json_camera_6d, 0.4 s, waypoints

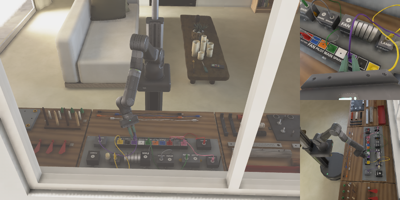R -104 226 1859, 27 95 13, -88 30 -38, 11. Base. Camera 1422, 0 -78 -63
{"arm": {"position": [-0.104, 0.226, 1.859], "rotation": [0.398, 0.006, -0.917, -0.875, 0.302, -0.377], "gripper": 0.011}, "base": [0.000, 0.000, 0.000]}

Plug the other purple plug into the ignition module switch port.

{"arm": {"position": [-0.105, 0.242, 1.872], "rotation": [0.396, 0.005, -0.918, -0.876, 0.301, -0.376], "gripper": 0.000}, "base": [0.000, 0.000, 0.000]}
